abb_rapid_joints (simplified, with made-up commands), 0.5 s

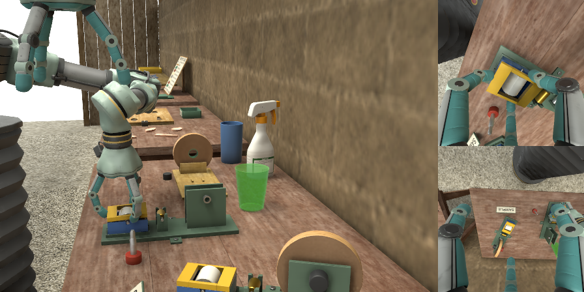R joints 116 24 -86 97 -109 127 122, 446 -79 373, 0 0 -100, 0 100 0, 142, tips 0 -82 147, 71 41 147, -71 41 147. L joints 68 47 -82 129 -148 120 128, 367 211 60, -1 8 -100, 4 100 8, 66, tips 0 42 146, 35 -20 146, -36 -21 146. Torso joints 429. Base. Camera 826 -624 420, -27 94 -23, 96 28 0
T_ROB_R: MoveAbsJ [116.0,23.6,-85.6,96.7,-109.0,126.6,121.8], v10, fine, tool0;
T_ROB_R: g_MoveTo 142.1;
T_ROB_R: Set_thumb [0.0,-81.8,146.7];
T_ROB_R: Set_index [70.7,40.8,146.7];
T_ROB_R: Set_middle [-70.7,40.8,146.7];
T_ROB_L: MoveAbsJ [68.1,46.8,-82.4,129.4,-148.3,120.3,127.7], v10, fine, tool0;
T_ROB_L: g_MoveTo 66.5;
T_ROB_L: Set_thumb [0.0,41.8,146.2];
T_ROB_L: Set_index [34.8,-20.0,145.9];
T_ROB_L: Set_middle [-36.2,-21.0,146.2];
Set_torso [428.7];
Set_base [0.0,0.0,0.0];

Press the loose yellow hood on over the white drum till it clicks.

T_ROB_R: MoveAbsJ [116.0,23.6,-85.6,96.6,-109.1,126.5,121.7], v10, fine, tool0;
T_ROB_L: MoveAbsJ [64.9,49.5,-79.0,128.7,-145.4,115.5,126.2], v30, fine, tool0;
T_ROB_L: g_MoveTo 51.5;
T_ROB_L: Set_thumb [0.0,31.6,144.2];
T_ROB_L: Set_index [22.6,-13.5,142.9];
T_ROB_L: Set_middle [-23.2,-12.0,143.2];
Set_base [0.0,0.1,0.0];
